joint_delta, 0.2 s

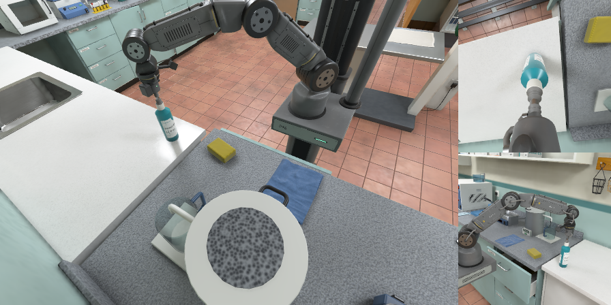R joints 39 42 -9 61 6 77 -48, 486 -415 1081, 0 0 -100, -1 100 0, 40. Torso joints 508. Base. Camera 845 152 1505, -52 -40 -76, -55 83 -7

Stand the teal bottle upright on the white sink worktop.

R499498500502500501501500 B500500500
